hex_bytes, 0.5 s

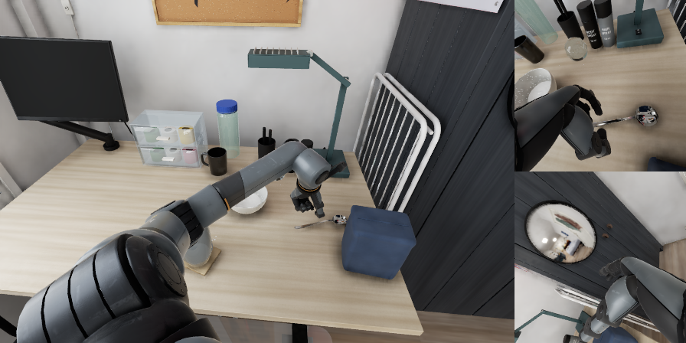R 447 280 201, -31 7 95, 93 24 28, 96, tips 17 -13 122, 29 106 124, 6 107 125, -18 107 121. L 177 583 552, 36 90 -24, 40 -38 -83, 14, tips 17 -25 107, 26 -67 108, 6 -44 75, -13 -40 66. Camera 651, 0 60 80, 100 0 0

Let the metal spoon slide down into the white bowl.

8008007FF80080080000080080080080080080080080080080080080080F7A192A800800800D6B7FA83380C8017B8811800800800800800800
